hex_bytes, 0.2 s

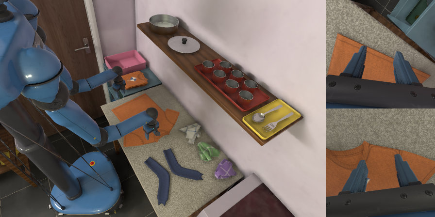R -4 1061 699, 0 100 0, -77 0 -63, 54. L -262 1056 1068, -1 100 0, 56 0 83, 54. Base. Camera 1147, 5 75 66, 100 -7 0

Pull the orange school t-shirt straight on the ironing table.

7DB81B8C27FB80480876A71E6D18F88008099B5775800800800
